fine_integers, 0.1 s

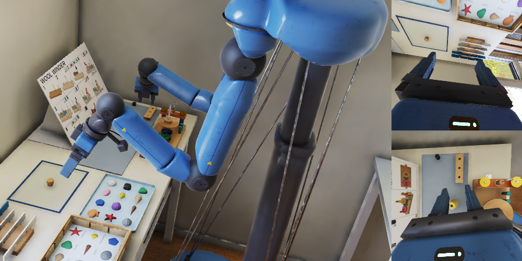R 461 -406 133, 9 -52 -85, -99 -17 0, 39. L 482 285 248, 43 0 -90, 0 100 0, 94. Base. Camera 31 1371 1071, 10 -86 -50, -97 -20 15
46110,-40629,13287,20761,-17506,5946,3947,48244,28481,24752,21,27021,15,9400,0,0,0

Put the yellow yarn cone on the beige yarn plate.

48073,-37356,10659,20802,-17522,5987,3947,48208,28518,24776,22,27017,6,9400,-15,11,1
